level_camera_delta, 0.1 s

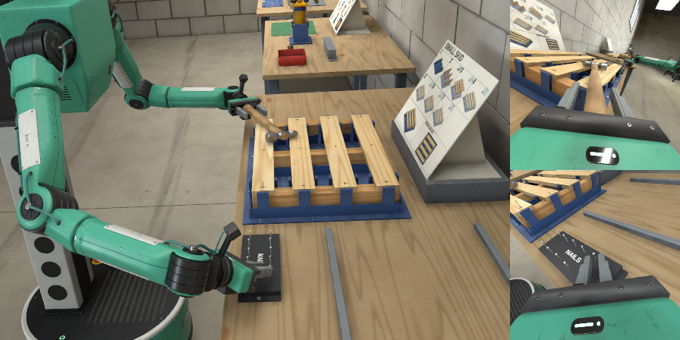R -26 704 938, 64 47 61, 70 0 -72, 14. L -40 654 1736, 38 -2 -92, -92 -6 -38, 60. Base. Camera 749, -3 45 89, 100 6 0

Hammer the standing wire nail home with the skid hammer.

R500500500500500500500 L500500500500500500460 B500500500
